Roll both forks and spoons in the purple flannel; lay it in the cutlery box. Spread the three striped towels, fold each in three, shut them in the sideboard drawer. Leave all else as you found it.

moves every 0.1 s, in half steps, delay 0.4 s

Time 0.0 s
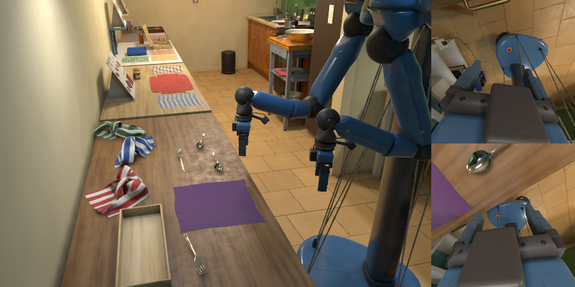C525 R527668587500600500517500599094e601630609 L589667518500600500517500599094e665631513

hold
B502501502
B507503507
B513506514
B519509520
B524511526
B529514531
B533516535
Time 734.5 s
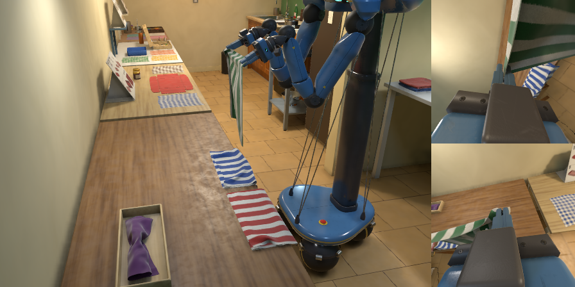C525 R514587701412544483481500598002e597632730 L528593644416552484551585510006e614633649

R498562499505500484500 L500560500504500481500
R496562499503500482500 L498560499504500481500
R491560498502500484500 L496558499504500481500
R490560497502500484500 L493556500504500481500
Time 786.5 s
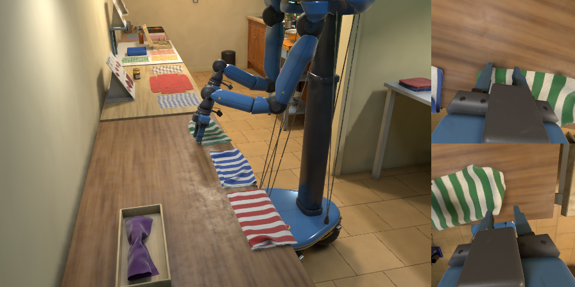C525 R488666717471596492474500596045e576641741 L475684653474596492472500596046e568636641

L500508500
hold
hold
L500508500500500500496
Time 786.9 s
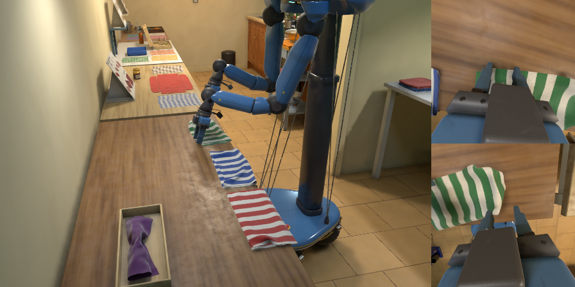C525 R488666717471595492474500596045e576641741 L475686653473596492472500596046e569636641

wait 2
L502508501501500498496
hold
L501508498500500500496
R500500500
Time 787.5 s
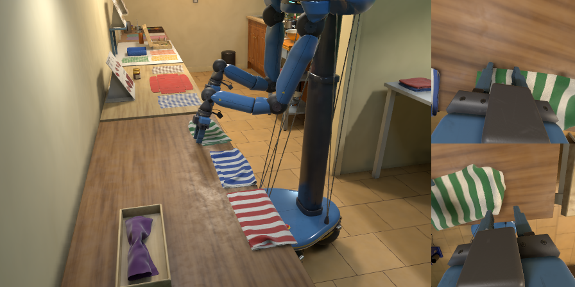C525 R488666717471595492474500596045e576641741 L475686653473596492472500596042e569636641

L500508500500500500496
hold
L501508498501500498496
hold
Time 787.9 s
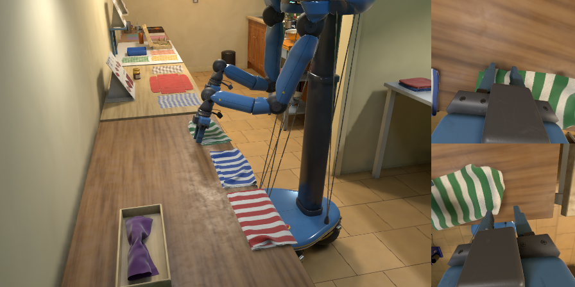C525 R488666717471596492474500596045e576641741 L475686653473596492472500596034e569636641

L503508500498500499496
hold
L503508500500500500496
hold
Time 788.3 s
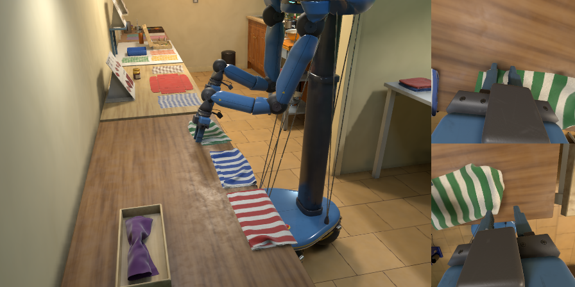C525 R488666717471595492474500596045e576641741 L475686653473596493472499596027e569636641

L501508498500500497496
hold
L501508498500500500496
L503506500500500500500
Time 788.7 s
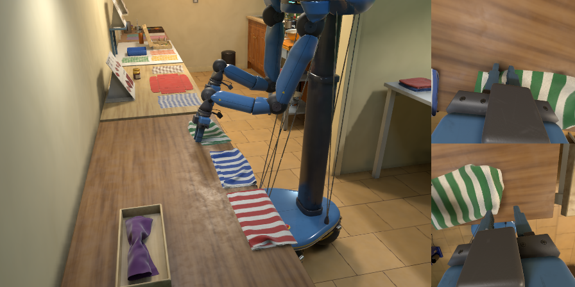C525 R488666717471596492474500596045e576641741 L475686653473596492472500596020e569636641

L504508498500500500496
L501508498
L501508498500500497497
hold
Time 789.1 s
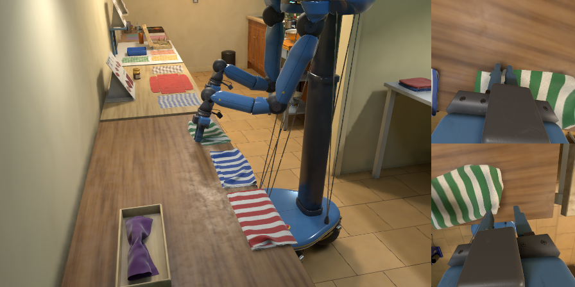C525 R488666717471596492474500596045e576641741 L475686653473596492472500596013e569636641

L501508498500500500497
L502508501
L502508501
L500508503
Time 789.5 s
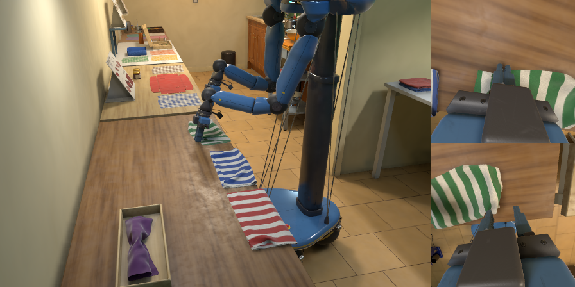C525 R488666717471595492474500596045e576641741 L475686653473596492472500596005e569636641

L500510503500500497500
L499510504500500497505
L499510504
L499510504
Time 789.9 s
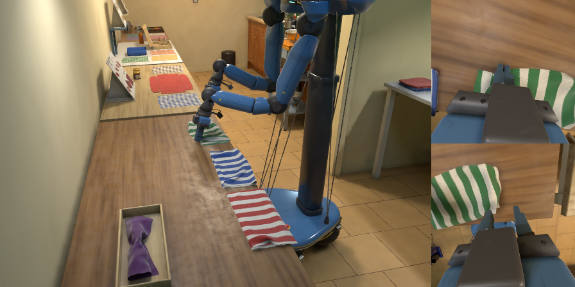C525 R488666717471595492474500596045e576641741 L475686653472596493472499596003e569636641

L501512506
L501512506
L501512506
L500512507
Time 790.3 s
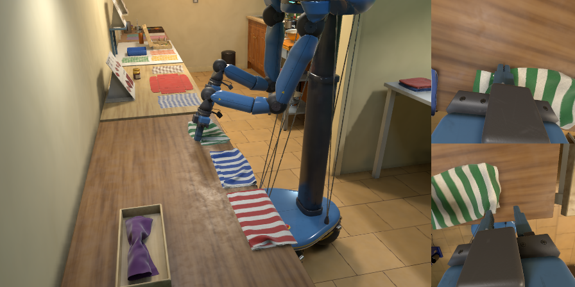C525 R488666717471595492474500596045e576641741 L475685654472596492472500596003e568636641

L500510507
L501508506
L501506506
L498506506
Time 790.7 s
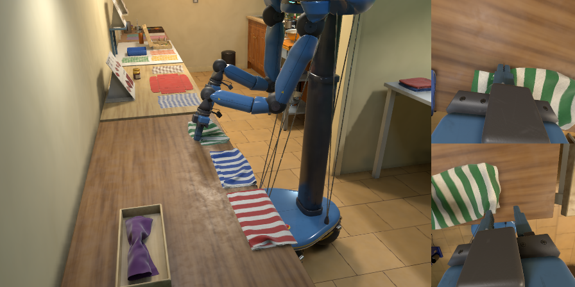C525 R488666717471596492474500596045e576641741 L474686655473596492472500596003e567635642

L498508506
hold
L500506503
hold
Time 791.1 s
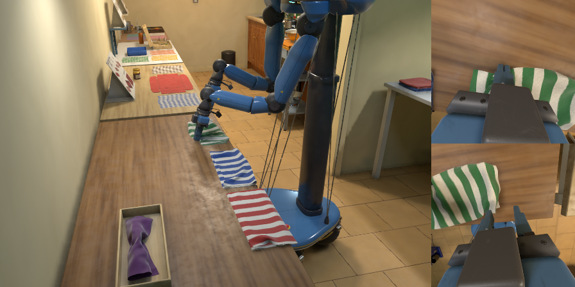C525 R488666717471596492474500596045e576641741 L474686656473596492472500596003e567635642

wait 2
R496496502500500500514 L500498503500500500490
R494490505499498502500 L499488502
R490482510497496508500 L497468500500500503500
R488474513497496510500 L496448499499500504500
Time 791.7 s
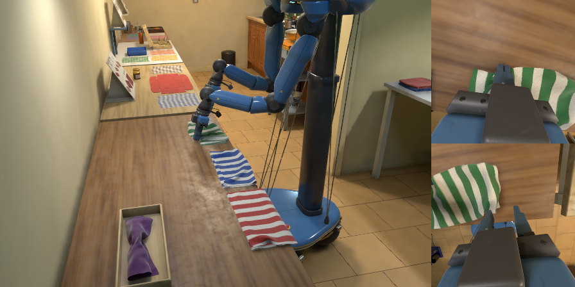C525 R488666717471596492474500596045e576641741 L474686657473596492472500596003e567635642

R486466515498496513500 L496436499497500508500
R486460512495494516500 L491428498496500512500
R489460512494494515500 L485426496495502514500
R490460510494494515500 L482426494495502514500
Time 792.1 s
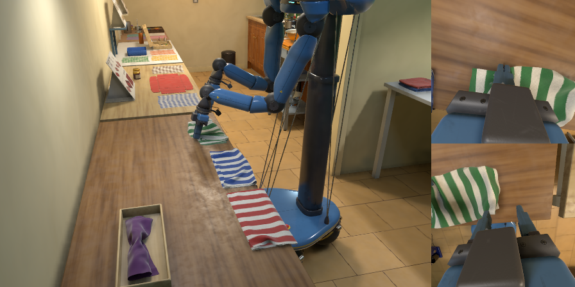C525 R486663718468594490472500596059e576641741 L473681657472596492472499596002e567635642

R490460507495496516500 L479428494496500515500
R488462506496496515500 L478426493495500516500
R489464504495494514500 L478424493495502516500
R491464506494494515500 L479426494494502518500
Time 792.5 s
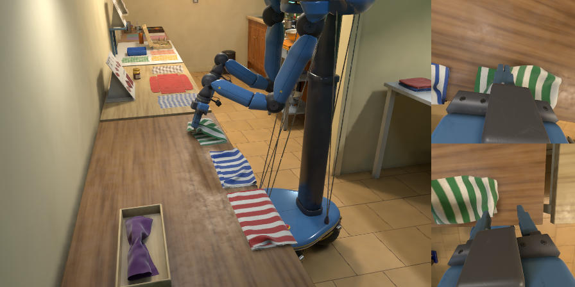C525 R484656721459590486468500595059e577641741 L471667656464593490473500596002e566635643

R490466507494494515500 L482426494494502521500
R488468506494494515500 L483422492493502522500
R488470503494494515500 L483422492493502522500
R486470502494494515500 L484424491495502524500
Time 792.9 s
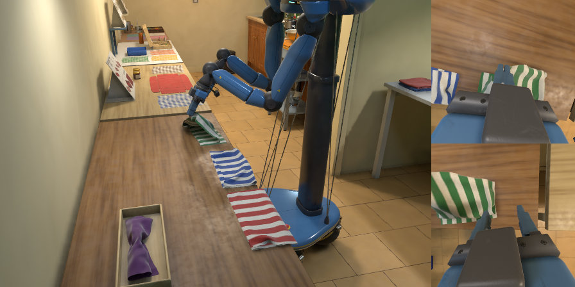C525 R481646722449584480464500593059e578641741 L466648655452587487474500597002e563633644

R486472502495494514500 L486424489494502525500
R486472502495494514500 L486422489492502524500
R487474500492492514500 L486422492493502522500
R488474499492492514500 L487422490495502524500
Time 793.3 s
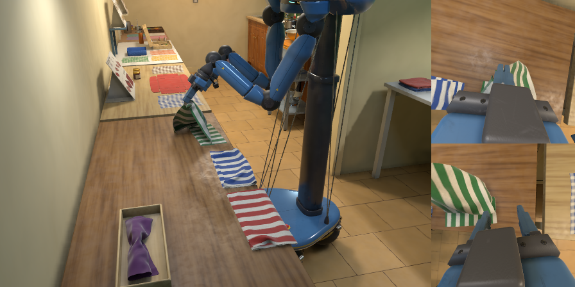C525 R479640723442577474460500592059e578641741 L462633654439578485475500597002e561633645

R488476496493494512500 L489422492495502524500
R488476496493494512500 L490422490495502524500
R488478496493494512500 L490422490495502524500
R489478494493494512500 L491422488494502521500
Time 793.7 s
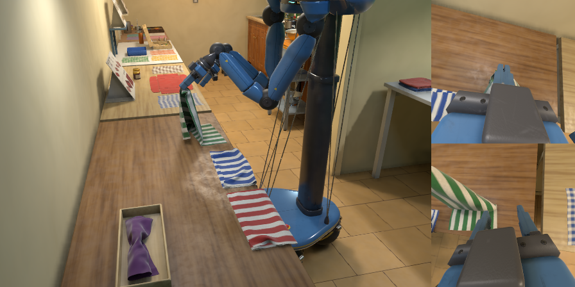C525 R476634724435569467455500589059e578641740 L459616651426565483477500597002e559632646

R489480494493494512500 L491422488494502521500
R489482494494492511500 L491422488495502524500
R488480493493492510500 L493422490495502524500
R488480493492494511500 L493420490495502524500
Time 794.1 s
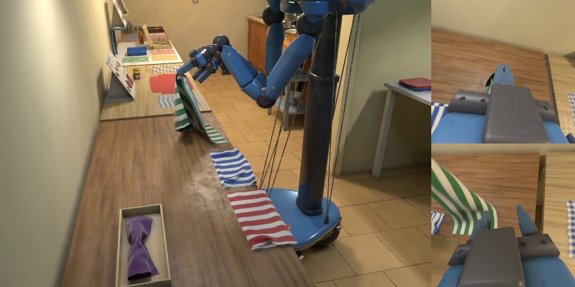C525 R473628723431561461451500587059e577641740 L457598649415550482479499598002e556630646

R488482493493494512500 L491420488495500524500
R490484490494494511500 L491422488495500524500
R491486488494496508500 L493430490494500521500
R493490490494496508500 L496440492497500518500
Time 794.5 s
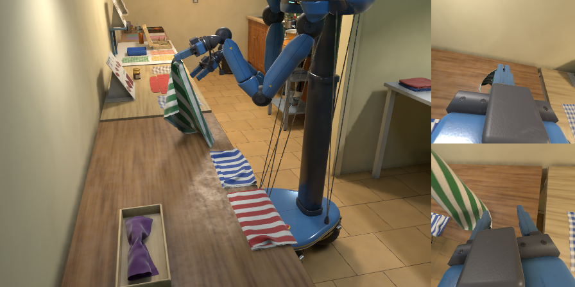C525 R470624721429552454446500584059e576641740 L455581647408534481480500598002e552628647

R495492494495496506500 L498458493498500513500
R498494496 L498474496498500509500
L500486500
hold
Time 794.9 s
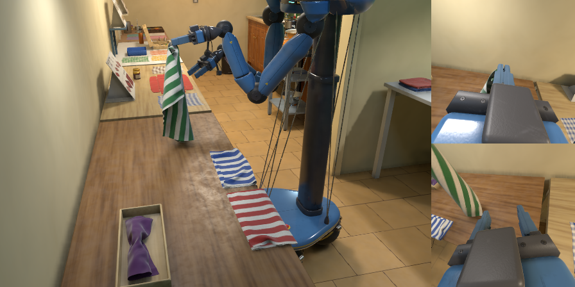C525 R468620719427544448442500582059e575641741 L453564644403517481480500598002e546624647

hold
hold
hold
hold
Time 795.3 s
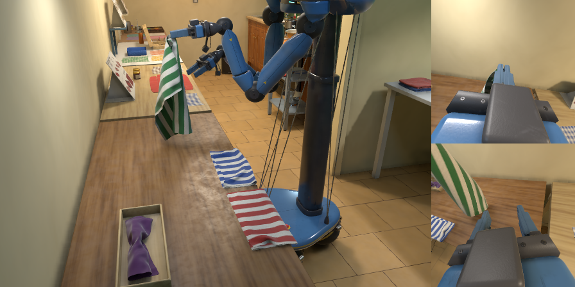C525 R467619718426541446441500581059e575641741 L452557643403510480480500598002e544623647

R501500498
hold
hold
hold
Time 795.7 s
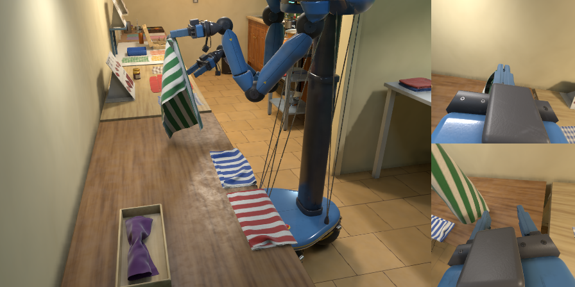C525 R467619718426541446441500581059e575641741 L452557643403510480480500598002e544623647

hold
hold
hold
B501501500
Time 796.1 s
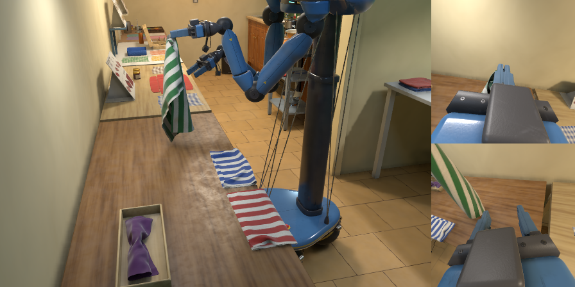C525 R467619718426541446441500581059e575641741 L452557643403511480480500598002e544623647

B507504500
B515509499
B521514499
B526517499
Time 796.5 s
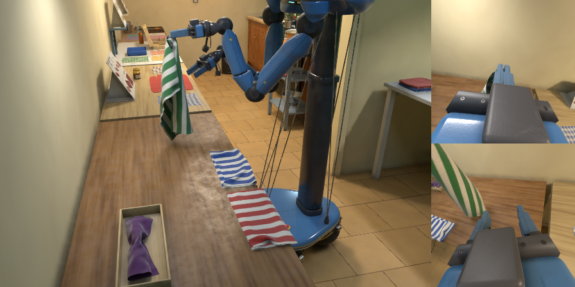C525 R467619718426541446441500581059e575641740 L452557643403511480480500598002e544623647

L494504491500502500500 B531519499
B533520499
B532519499
B529518499
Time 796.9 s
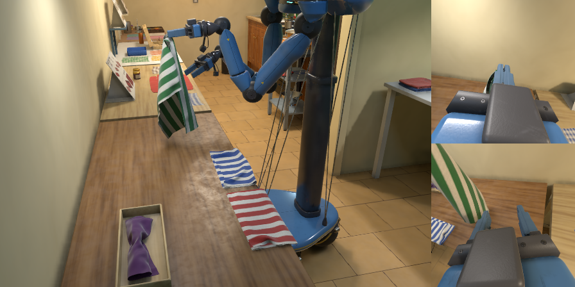C525 R463619714426541446441500581059e571641736 L448557640402510480480500598002e540623642

B525516499
B519512500
B513508500
hold
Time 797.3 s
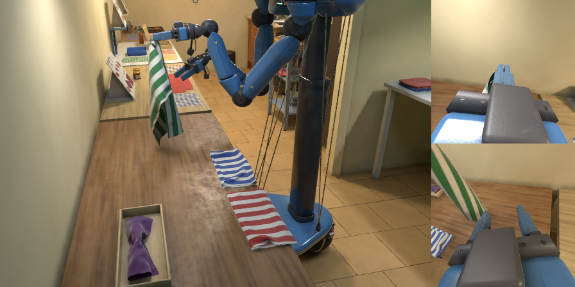C525 R450619702426541447441500581059e559641725 L435558628402510482481500598002e527623631

hold
hold
hold
hold
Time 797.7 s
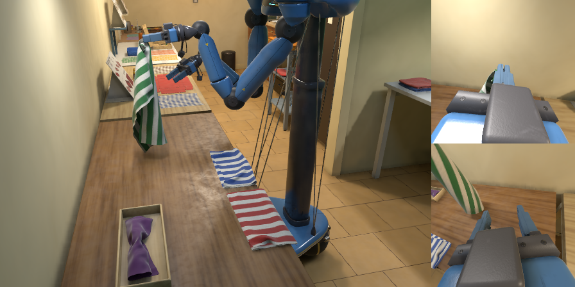C525 R442620695426541447441500581059e551641717 L427558620402511482482500598002e520623624

hold
hold
hold
hold
